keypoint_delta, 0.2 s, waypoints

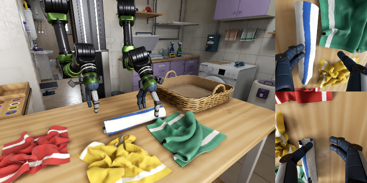R -190 286 554, 0 100 0, -50 0 87, 44, tips 0 -31 145, 12 30 147, -12 30 146. L 50 296 548, 5 99 -10, 50 -11 -86, 88, tips 0 53 145, 12 -53 147, -12 -51 147. Base. Camera 1263, 0 36 93, 100 0 0

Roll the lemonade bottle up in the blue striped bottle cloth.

R500500500498500504502500496t500500500i500500500m500500500 L494498504497508508491496516t500500500i500501500m500500500 B500500500
